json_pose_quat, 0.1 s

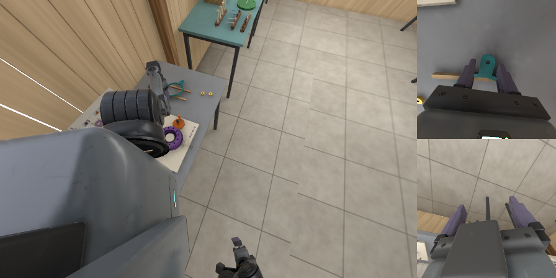R 254 -196 122, 0 0 -100, 0 -100 0, 94. L -25 771 38, 3 -18 -98, -73 67 -14, 45. Base. Head 80 68. Camera 170 56 857, 6 37 -93, 98 -17 0
{"right": {"position": [0.254, -0.196, 0.122], "rotation": [0.000, -1.000, 0.000, 0.000], "gripper": 0.094}, "left": {"position": [-0.025, 0.771, 0.038], "rotation": [0.024, 0.397, -0.913, 0.088], "gripper": 0.045}, "base": [0.000, 0.000, 0.000], "head": [1.397, 1.188]}

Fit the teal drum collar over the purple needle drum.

{"left": {"rotation": [0.024, 0.397, -0.913, 0.087], "gripper": 0.005}, "head": [1.396, 1.188]}
